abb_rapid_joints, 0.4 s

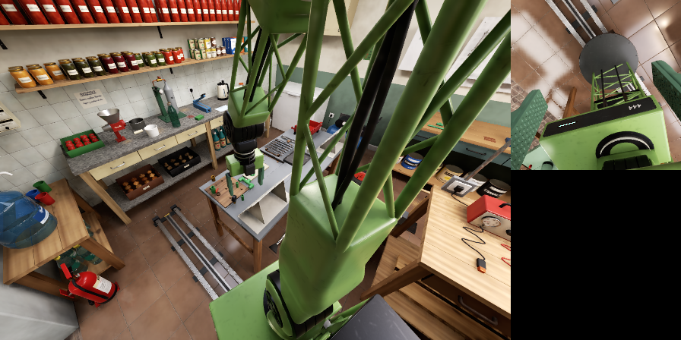R joints 4 0 147 0 34 0, 395 -23 584, 0 0 -100, -7 -100 0, 104. Torso joints 893. Base. Camera 13 153 1041, 65 -36 -67, -49 -87 0
MoveAbsJ [4.0,-0.3,146.7,0.3,33.7,-0.4], vmax, fine, tool0;
g_MoveTo 104.0;
Set_torso [893.2];
Set_base [0.0,0.0,0.0];

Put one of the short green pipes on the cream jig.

MoveAbsJ [3.9,-0.3,146.7,0.0,33.7,0.0], vmax, fine, tool0;
Set_base [101.9,33.8,-10.6];
